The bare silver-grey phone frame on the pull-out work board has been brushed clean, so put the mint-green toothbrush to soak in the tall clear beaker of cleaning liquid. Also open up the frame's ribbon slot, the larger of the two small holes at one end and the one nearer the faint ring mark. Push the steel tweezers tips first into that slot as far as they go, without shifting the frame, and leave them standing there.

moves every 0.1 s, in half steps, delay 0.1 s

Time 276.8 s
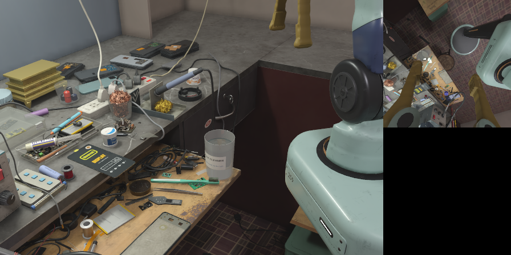C529 R546556428500600500521500402100e558500379

hold
R500506500
R500520500e500518500
R500536500e500536500
R500546500e500544500
R500548500e500542500
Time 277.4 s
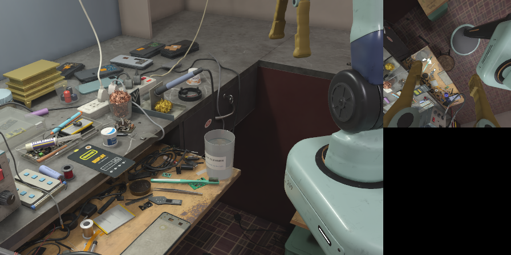C529 R547563428500600500521500402100e558506379

R500546500e500542500
R500540500e500542500
R500528500e500542500
R500512500
hold
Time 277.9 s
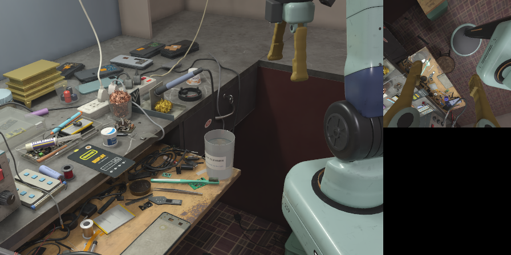C529 R547572428500600500521500402100e558517379

hold
hold
hold
R479522506496528505494
R461542512492554509488
R453550515489566509500
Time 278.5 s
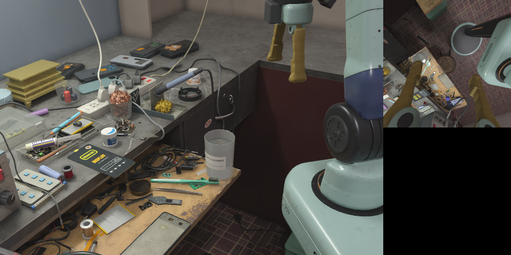C529 R544574429498600498508498400100e557517382

R453548515489568509483
R453548515489568509500
R456548515488570508483
R454548516486570507500
R453548515486572507494
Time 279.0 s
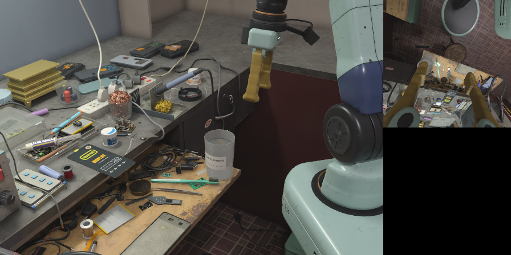C529 R532588433488599491448486416077e553521391

R453548515488572505500
R454548516486572504494
R454546516486570504500
R456546515486570504495
R457544516483570504500
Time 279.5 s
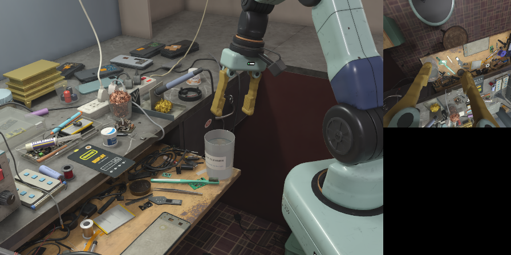C529 R519601437478597489409476466061e549527399

R457544516483570504495
R457546516485568503500
R457546516485568503494
R457544516482570503500
R456544518482570503494
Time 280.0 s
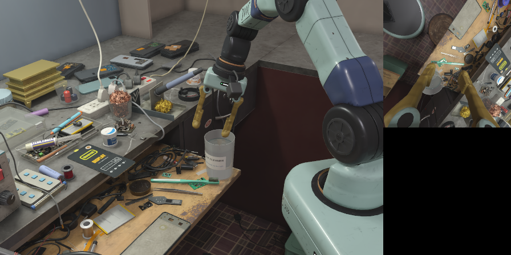C529 R508613441470595490408474531049e544534406

R454544516482568503500
R457544516483568504495
R457544516483570504500
R456544518482570506495
R456546518482570506500
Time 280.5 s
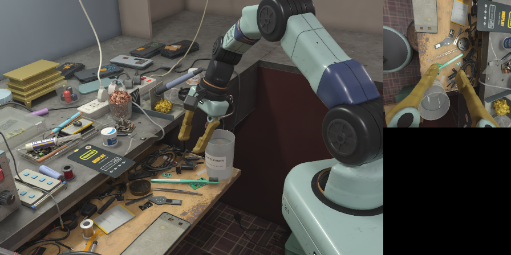C529 R497625445463593495446483582034e538544411

R457546516481568507494
R456544518481568507500
R459546517482566509500
R464554514488546508500
R471556509495524506500
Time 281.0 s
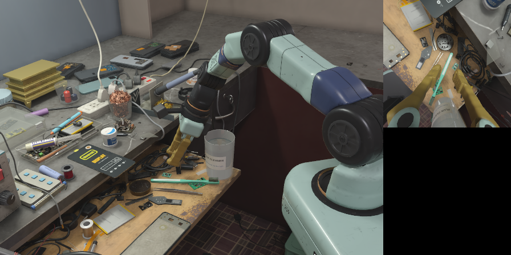C529 R485638449458591503503499600027e532557413

R483536504499510502500
R493514502
R499502502502502501500
hold
hold
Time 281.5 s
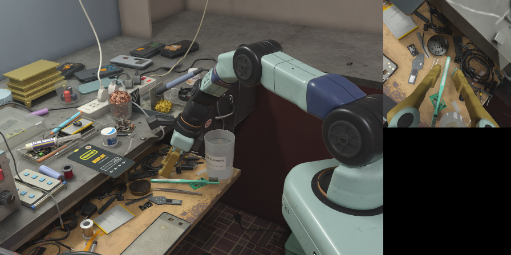C529 R482644450456590505510500599027e531561413

hold
hold
R494512500500500500494
R489526501500500500490
R489532501
R490530502
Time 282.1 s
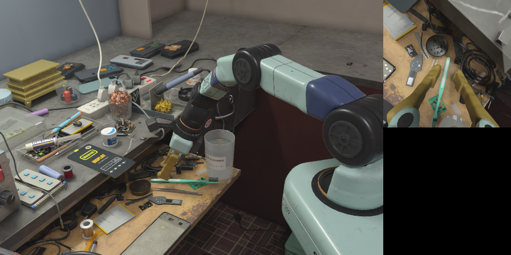C529 R481648450456590505510500599026e530566413

R496522502
R499516502
R499510502
R500506500
hold
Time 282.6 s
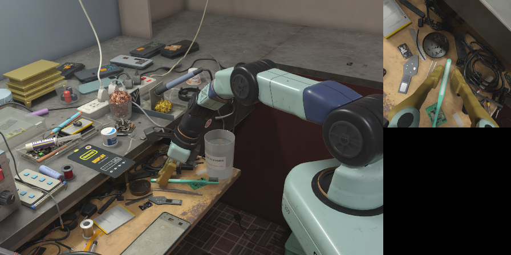C529 R480652450456590505510500599017e530571413

hold
hold
R500504500498500499490
hold
hold
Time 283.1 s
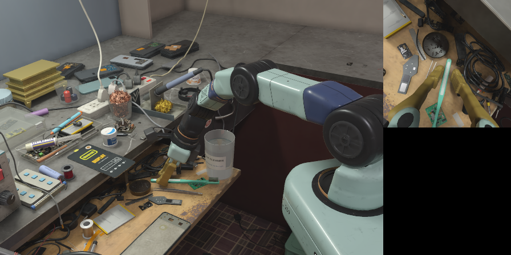C529 R480652450457590505510500599017e530571413

hold
hold
hold
hold
hold
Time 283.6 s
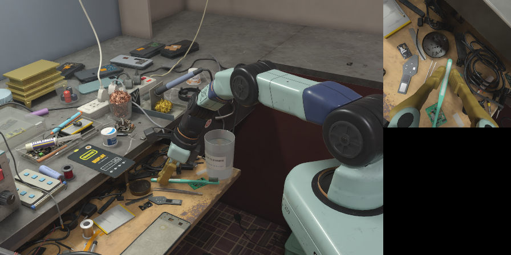C529 R480653450457590505511500599008e530571413

R499474492499500504500
R500444484496500507500
R502424488490500518500
R504416495487498528500
R506412502486498535500
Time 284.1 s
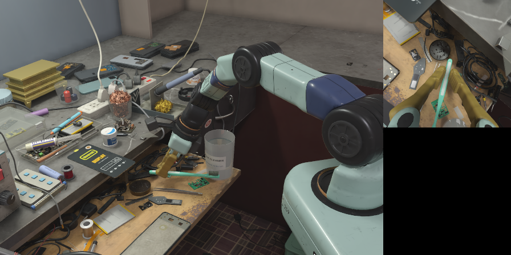C529 R480641448448586501510505599008e533558414

R509410505487500536500
R512412508490504539500
R515414510495508540500
R518418513499510538500
R521420513502510538500
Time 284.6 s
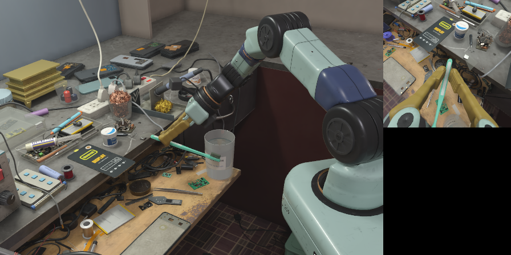C529 R484618450423563498510516598008e544547415

R525424514503512537500
R528428516506516536500
R530436517507518535500
R532444522508520533500
R532454524511522530500
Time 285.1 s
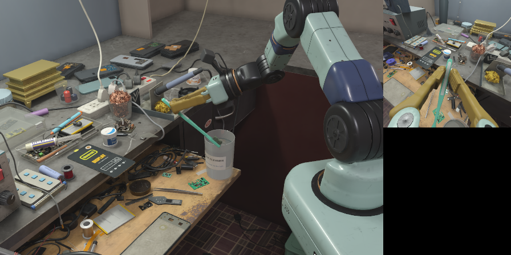C529 R491599454407536512519516597008e553540414

R533462526514524527500
R532472527513526524500
R529478530515528523500
R529486530517528520500
R526492528520528514500
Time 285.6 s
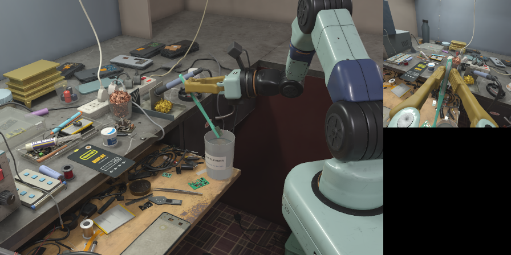C529 R499591462408510537538510592008e557541415

R522494527521528510500
R517496523520528507500
R511498515515518505500
hold
hold
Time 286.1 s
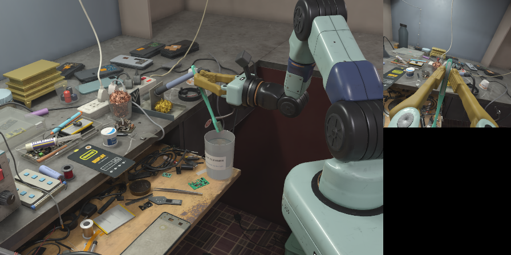C529 R504590467417497556556500583008e555544416

hold
hold
hold
R505534497
R511568493498500499500
R514582493497500497500
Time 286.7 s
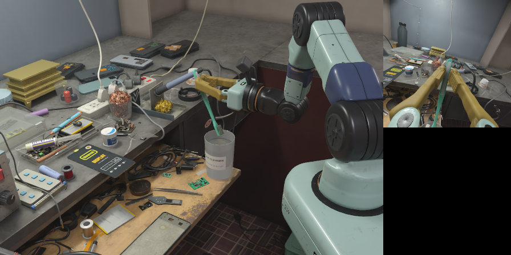C529 R505597466417497556556500583008e556550419

R514582493
R515578492498500496500
R512570492
R510552495
R508534497
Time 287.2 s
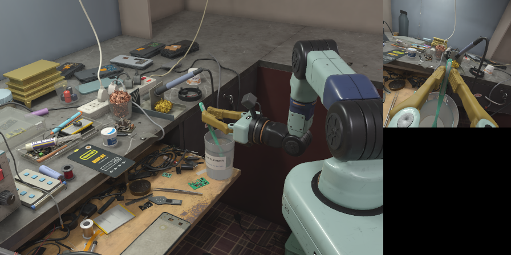C529 R509616465417499556556500583008e558567423

R505522497
R503516497498500499522
R501510498
hold
hold
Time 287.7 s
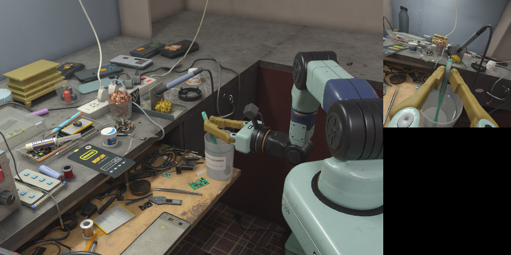C529 R509620464417499556556500583008e559570423

hold
hold
hold
hold
R523484483498500499500
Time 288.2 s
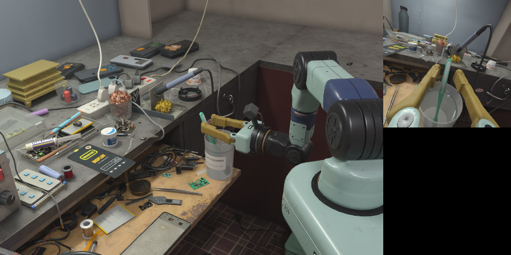C529 R509620464417500556556500583030e559570423

R538470464495498496500
R519476459488492490500
R486494461482486482500
R466508463480484475500
R460514463481482473500
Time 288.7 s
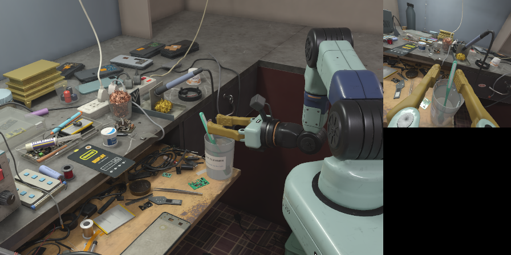C529 R511616454414517548550503587030e561556421

R462518465484482473500
R465524467485482471497
R468532470486482470500
R469540471488482468494
R471544473490484468500
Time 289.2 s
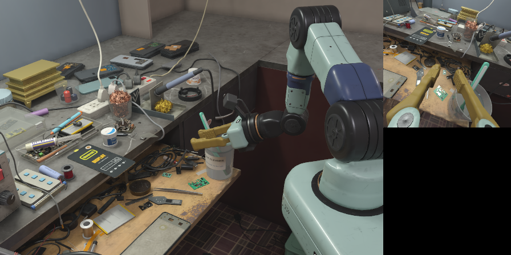C529 R501624446416546530536504593030e552547417

R472546471492484467492
R472550471494484464500
R472552474496484465500
R473556482497488476500
R480556493499494489500
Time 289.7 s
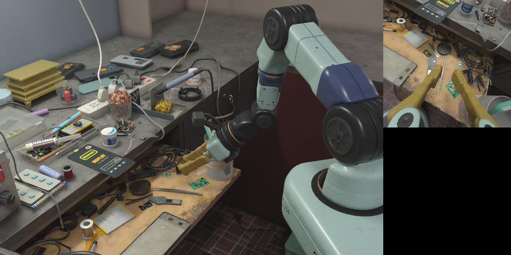C529 R493638439430569517524500597022e541549415

R488536498
hold
hold
hold
hold
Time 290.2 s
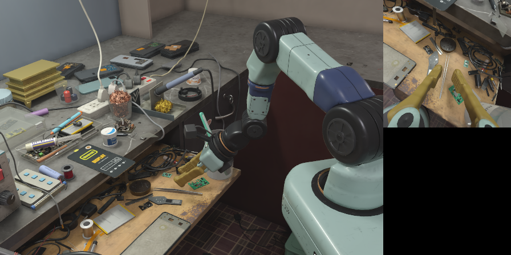C529 R492642439431570516523500597022e539552415

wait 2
R493516502498500499495
R487532502498500499493
R486536504
R489532504
R493526502
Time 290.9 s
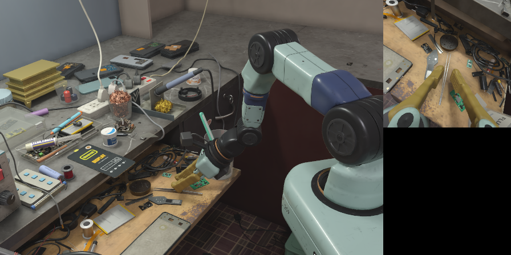C529 R489649440431571516523501597015e537559416

R497518500
R500510500
R503506500
hold
hold
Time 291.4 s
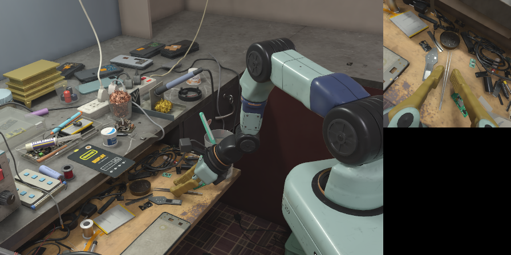C529 R489652440431570516523500597015e537562417

R500506500501500498492
R500506500501500498492
R500506500498500499492
hold
R502506501498500499493
R501504498
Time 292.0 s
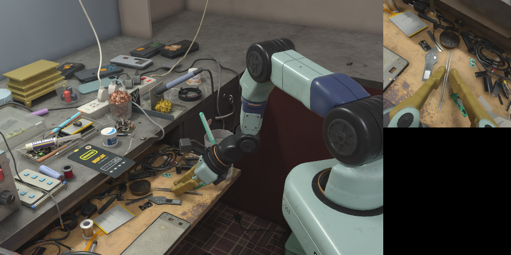C529 R489652440431570516523500597005e537562417

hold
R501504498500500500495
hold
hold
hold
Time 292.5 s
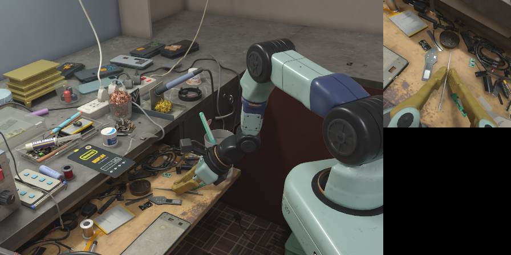C529 R489652440431570517523500597001e537562417

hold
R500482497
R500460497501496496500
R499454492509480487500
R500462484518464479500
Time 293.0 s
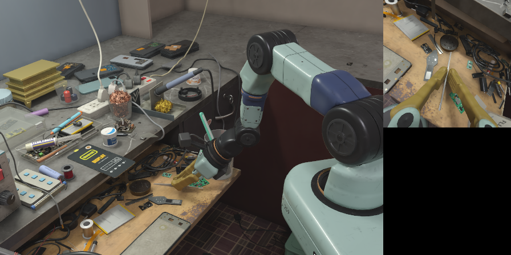C529 R489646439433573514517496598003e537555415

R501476483523458473500
R501486483526456470500
R501492483526456472500
R501494483525458474500
R503494484526458475500
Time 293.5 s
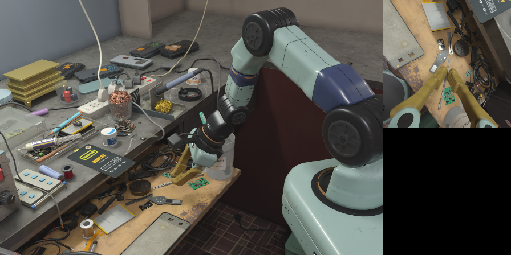C529 R490641435449585509474474593003e533546409

R502492486528458474500
R502492486526458475500
R502494486528458477500
R501494483529456475500
R500492484532454475500
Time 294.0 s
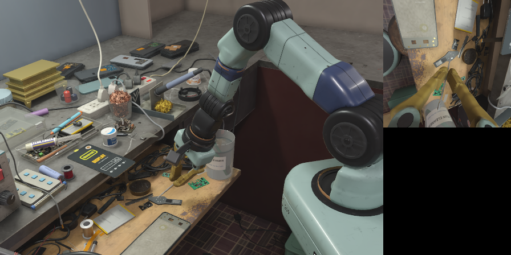C529 R490639431465592516434463566001e529541402

R502492486529456478500
R502492488527460481500
R502492486528458479500
R500492484531454479500
R500492484532450480500
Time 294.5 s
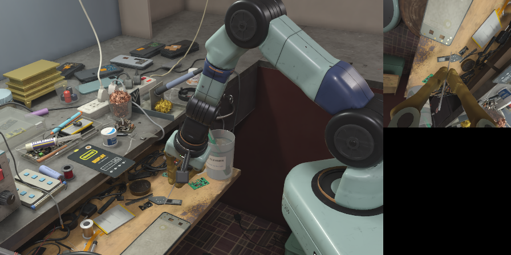C529 R490637427474592530408467523001e525538395

R500490484531450482500
R499488483530450483500
R499490483531448485500
R499490483530448486500
R497488482529448488500
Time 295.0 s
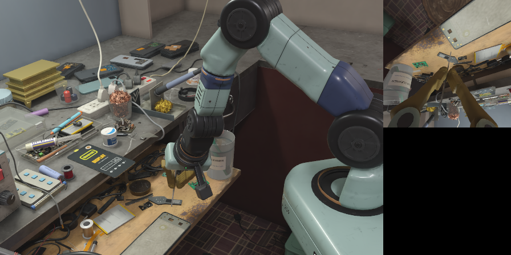C529 R490634423470585543406482470001e523536389

R497488482526448491500
R497488479525450495500
R495486478523450498500
R495488478521450500500
R497506476517454504500
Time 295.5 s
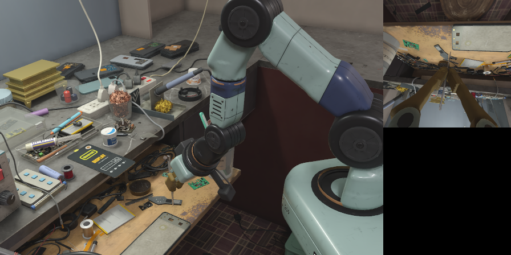C529 R489630417453576544431498428001e524535388

R497524476513460509500
R497528485506476508500
R500524494
hold
R501504498
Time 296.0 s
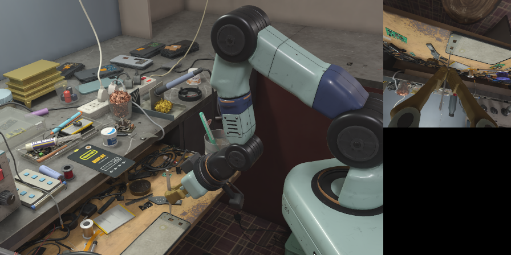C529 R488636414441571538446500416001e520543393

hold
R500500500
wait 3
R500506500498498499500
R500510500497498497500
R500510500
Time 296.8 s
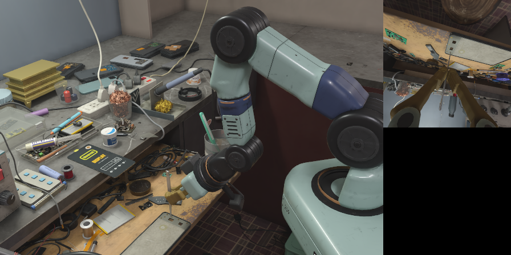C529 R488637413441572537446500416001e520544393

R502510501
R500510500
R500508500
R500508500
R500508500
